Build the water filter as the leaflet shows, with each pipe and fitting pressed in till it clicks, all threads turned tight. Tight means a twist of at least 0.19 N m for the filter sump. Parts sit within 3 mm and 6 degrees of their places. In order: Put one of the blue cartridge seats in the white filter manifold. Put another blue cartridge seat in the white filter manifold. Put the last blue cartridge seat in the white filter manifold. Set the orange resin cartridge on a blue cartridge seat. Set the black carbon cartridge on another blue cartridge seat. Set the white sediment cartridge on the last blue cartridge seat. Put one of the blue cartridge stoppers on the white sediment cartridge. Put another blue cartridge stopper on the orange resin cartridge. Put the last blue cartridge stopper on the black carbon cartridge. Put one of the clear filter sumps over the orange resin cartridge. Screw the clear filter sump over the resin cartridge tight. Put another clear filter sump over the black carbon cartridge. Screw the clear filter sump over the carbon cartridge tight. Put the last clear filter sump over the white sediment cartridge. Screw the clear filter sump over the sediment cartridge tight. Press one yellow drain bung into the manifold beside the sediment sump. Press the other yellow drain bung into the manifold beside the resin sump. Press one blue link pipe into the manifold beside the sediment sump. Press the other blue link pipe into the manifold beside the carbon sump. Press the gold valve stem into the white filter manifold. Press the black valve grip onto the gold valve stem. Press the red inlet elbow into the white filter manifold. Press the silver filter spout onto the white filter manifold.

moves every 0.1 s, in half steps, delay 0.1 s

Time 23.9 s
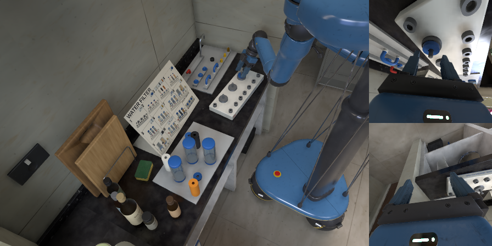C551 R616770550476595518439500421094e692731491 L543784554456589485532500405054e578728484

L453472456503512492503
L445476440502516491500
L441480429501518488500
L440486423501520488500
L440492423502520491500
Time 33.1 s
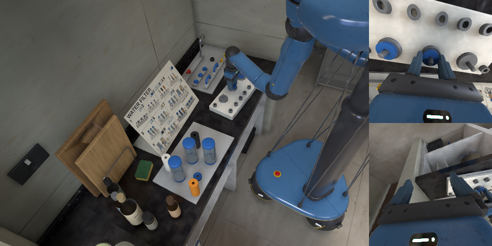C551 R616770549476595518439500421094e692731491 L531790535500600500441500419040e573732467

hold
L500502500500502500514
hold
L500502500500500500500
hold
hold
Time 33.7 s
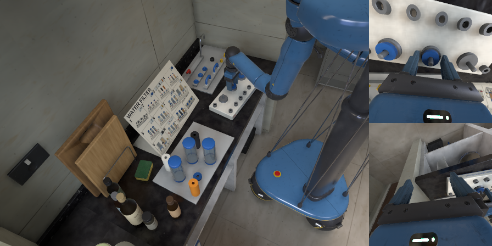C551 R616770549476595518439500421094e692731491 L531791535500600500440500420054e573732467

hold
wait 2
L501488498
L501474498
L498462499
L495454496
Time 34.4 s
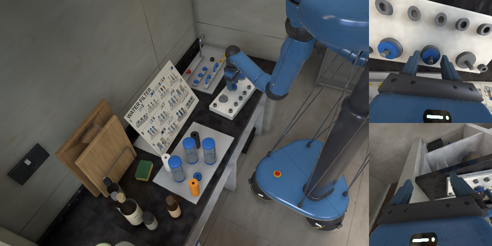C551 R616770550476595518439500421094e692731491 L532788535500600500440500420054e573732467

L487442490502498504500
L478432480504496505503
L467426467505496509500
L456422458507494511500
L450424451507492513500
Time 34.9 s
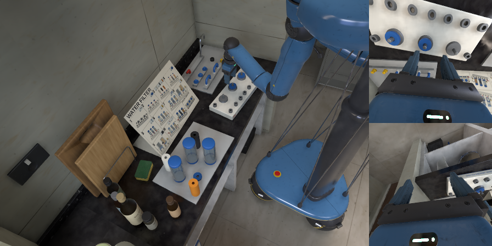C551 R616770550476595518439500421094e692731491 L527771531495600503442500419056e573732465

L446430443509492515500
L445436437509492515500
L443440433508492516500
L444448429506492515500
L444458421506490512500
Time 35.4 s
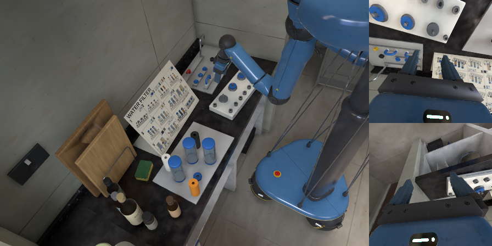C551 R616770549476595518439500421094e692731491 L512752515482598511448500414057e574732460

L445464417504488511500
L448472414503490510500
L450480408502490507500
L452484405502488507500
L455490404501488506500
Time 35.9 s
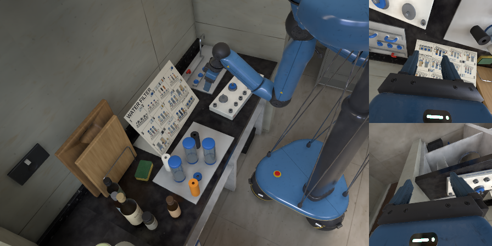C551 R616770549476595518439500421094e692731491 L498743492472595514456501410057e574733457

L459496403500490503500
L463502401499490502500
L466506400497490500500
L469510400498488499500
L473514398497488498500
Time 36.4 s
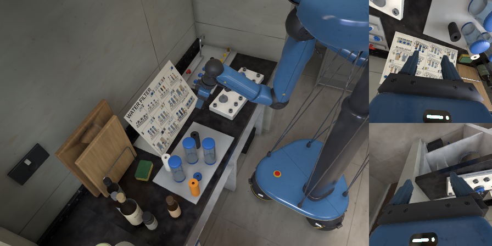C551 R616770549476595518439500421094e692731491 L487742465469594512465501406057e571732455

L476518398497490498500
L478522397496490495500
L483524398496490492500
L487526396497490490500
L491528397496492489500
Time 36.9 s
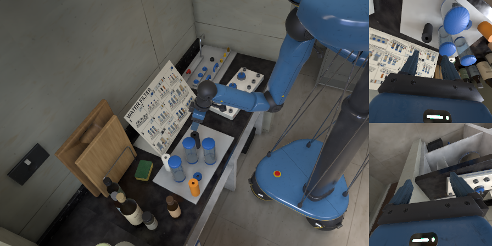C551 R616770549476595518439500421094e692731491 L481747438472596508474500403057e564731450

L496532398495492486500
L499542403495490484500
L500552409495490481500
L495570428495492481500
L492586451496494482500
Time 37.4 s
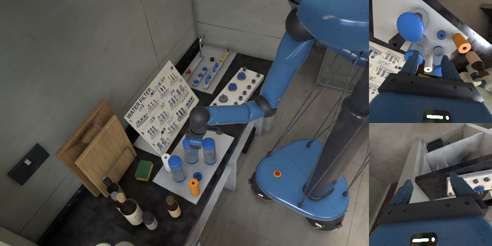C551 R616770549476595518439500421094e692731491 L480758411486599503483501402057e555728442

L490598470497494485500
L492600481497494488500
L495592491496496492500
L495584496498498496500
L498570499
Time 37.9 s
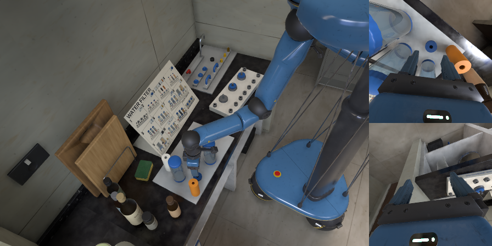C551 R616770549476595518439500421094e692731491 L478783402499600500488500401057e549726438

L500554500
L500532500
L499514502
hold
hold
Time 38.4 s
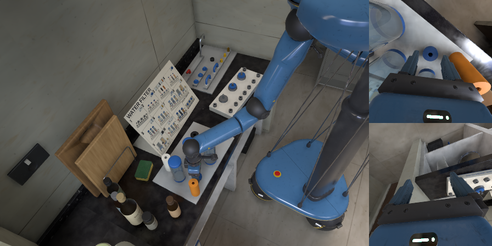C551 R616770549476595518439500421094e692731491 L477795402500600500488500401057e548725438

hold
L500508500
L500516500
L502518501
L499516502
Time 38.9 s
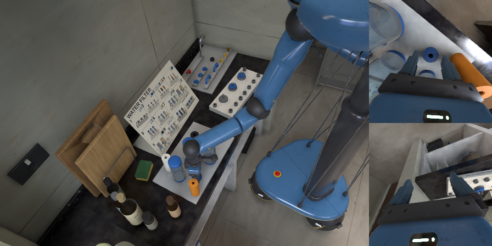C551 R616770549476595518439500421094e692731491 L477797402500600500488500401057e548725438

L500514500
L500510500
L500506500
hold
hold
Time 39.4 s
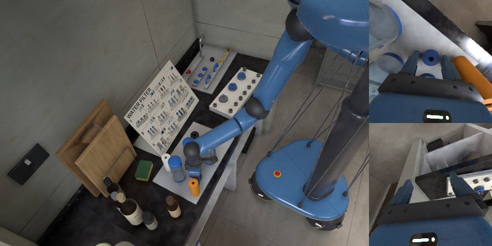C551 R616770549476595518439500421094e692731491 L477801402500600500488500401057e547725437

L500498500498500499460
L500498500498500499460
L500500500500500500460
hold
L500500500500500500460
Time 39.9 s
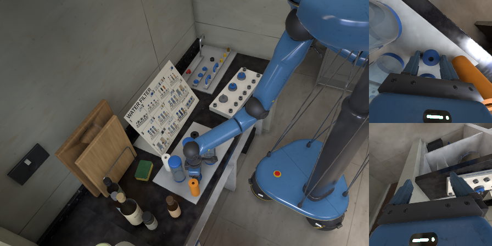C551 R616770549476595518439500421094e692731491 L477801402500600500488500401043e547725437

L500498500500500500461
hold
hold
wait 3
L502486501
L502472501
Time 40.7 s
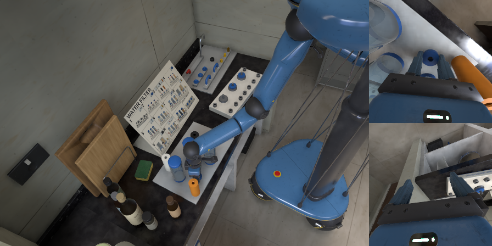C551 R616770549476595518439500421094e692731491 L477801402500600500488500401039e547725437

L500460500
L502452501
L503436502502500501500
L502420504
L504408508502502504500
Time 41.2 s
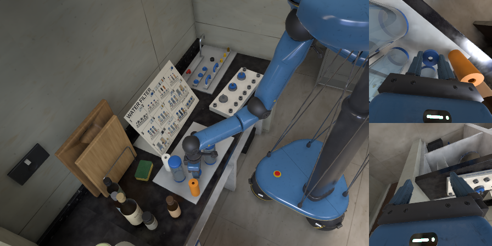C551 R616770549476595518439500421094e692731491 L477791403500600500488500401039e550726439

L505400516501504508500
L508402532501504511500
L511410551503504512500
L511430574503504512500
L510452591502504514500
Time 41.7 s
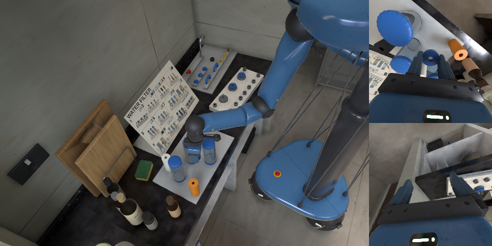C551 R616770549477595518439500421094e692731491 L479763410490600501485500401039e554728442

L512468603503504512500
L512476605504504511500
L512480605504504508500
L513484607502506507500
L515488608502506504500
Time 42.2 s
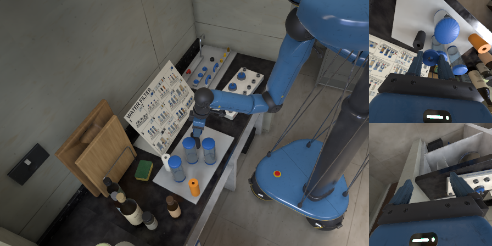C551 R616770550477595518439500421094e692731491 L483753437479598503482499402039e565731451

L517492609503506502500
L519496609503506500500
L523504607500506497500
L527516605499506494500
L531528600499506492500
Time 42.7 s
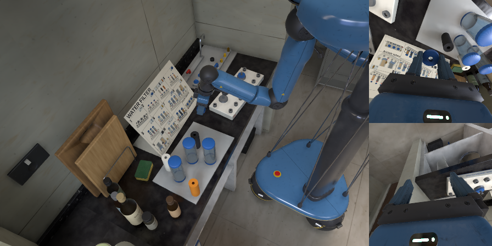C551 R616770549477595518439500421094e692731491 L488751466478598504476499403039e571732455

L536538597500506490500
L543546592499506489500
L547550587499506489500
L549552584500506490500
L553552582499504489500
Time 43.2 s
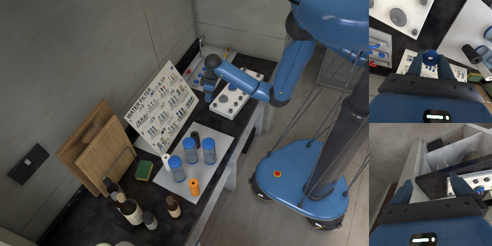C551 R616770549477595518439500421094e692731491 L499762492487599503471499404039e573732458

L557548580499504489500
L556542574499504489500
L552538563497504488500
L537538544497504490500
L522540524499502494500
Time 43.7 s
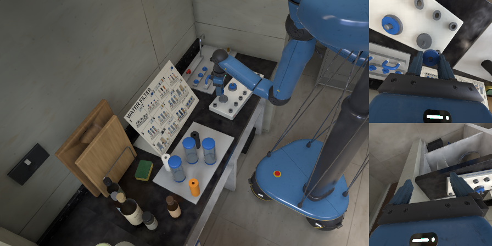C551 R616770549476595518439500421094e692731491 L514774512497600500467499406039e574732460

L510530510
L503514502
L502504501
hold
hold
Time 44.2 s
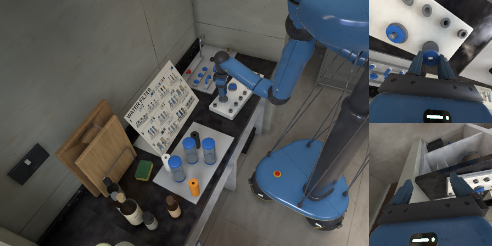C551 R616770549476595518439500421094e692731491 L517780515500600500466500406039e574732461

L500500500
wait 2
L500506500
L501512498
L501516498
L500518500
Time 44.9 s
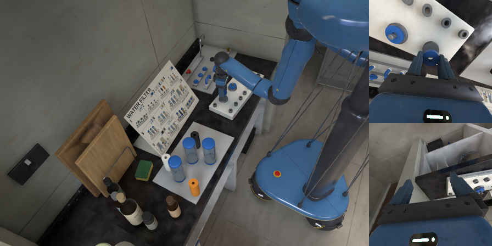C551 R616770549476595518439500421094e692731491 L517781515500600500466500406039e574732460

L500520500
L500522500
L500524500
L500522500
L500516500
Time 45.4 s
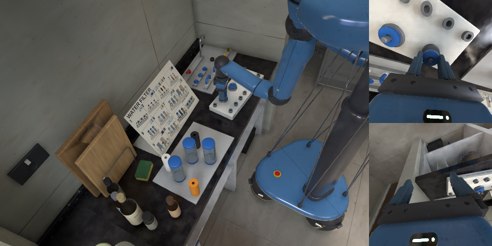C551 R616770549476595518439500421094e692731491 L517788515500600500466500406039e575732460

L500512500
hold
L500502500
hold
hold
L500502500500500500515
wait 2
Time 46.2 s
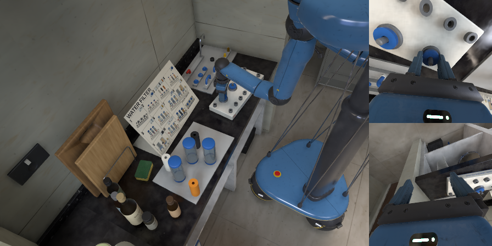C551 R616770549476595518439500421094e692731491 L517790515500600500466500406039e575732460

hold
hold
hold
hold
hold
L500486500
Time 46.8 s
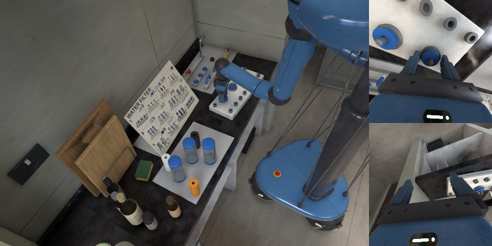C551 R616770549476595518439500421094e692731491 L517791515500600500466500406054e575732460

L498474499
L498462496
L497454488500498500500
L490446470502496501500
L484442449500492503504
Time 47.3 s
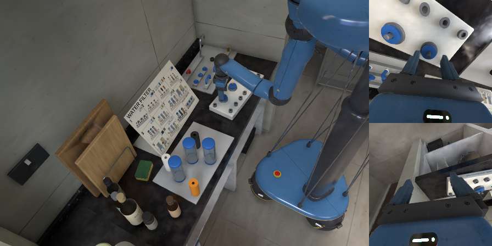C551 R616770550476595518439500421094e692731491 L516781513499600500467500406054e575732460

L477444429501490506500
L472450412502488507500
L468456404502486507500
L468462401499486507500
L466466400499486507500
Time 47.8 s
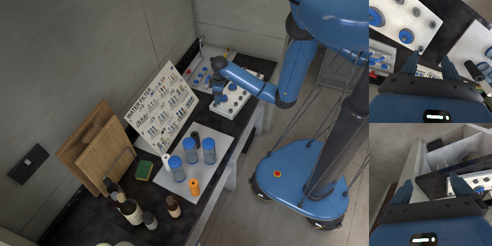C551 R616770549476595518439500421094e692731491 L508767491494600503478501403058e579733455

L467470399498488506500
L466474397498488506500
L464478396499486507500
L464482393499484507500
L465484395498486506500
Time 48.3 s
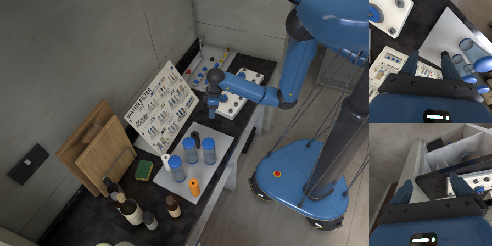C551 R616770550476595518439500421094e692731491 L500760466488599502489501401058e580733454

L464486393498486506500
L464488393498486506500
L464490393498486506500
L464494393498486506500
L464500393498484506500
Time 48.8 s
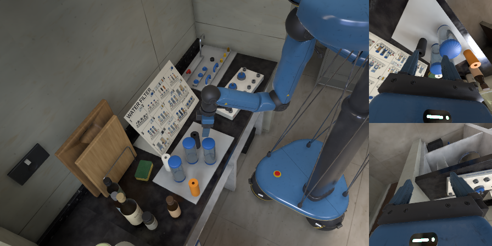C551 R616770550476595518439500421094e692731491 L490756438483598500502501400058e572732452

L462504392498484506500
L464512393497486508500
L465520395497486508500
L466530397498486506500
L467534399498486506500
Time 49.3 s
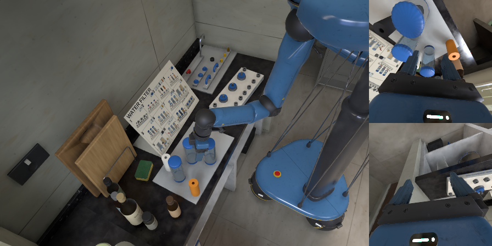C551 R616770549476595518439500421094e692731491 L480760406477597496517500401058e561730444

L471536407497488508500
L476538420497490508500
L481538440498492506500
L486534459498494503500
L492522478
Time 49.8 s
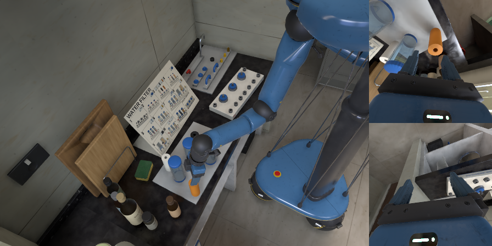C551 R616770549476595518439500421094e692731491 L473769386472596493525501403058e554727435

L496510495499498502500
L500504500
hold
hold
L500508497
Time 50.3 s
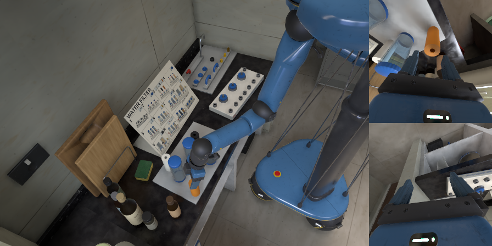C551 R616770550476595518439500421094e692731491 L472772383472596492527500404058e553726434

L500518497
L500528497
L500534500
L502536501
L500536500
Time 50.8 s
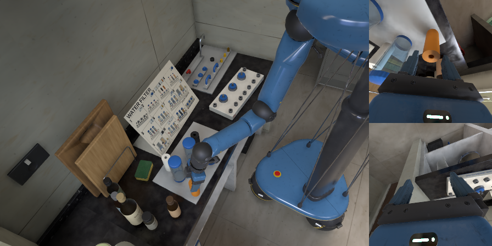C551 R616770549476595518439500421094e692731491 L472779383472596492527500404058e554726434

L500530500
L500520500
L502510501
L500502500
hold
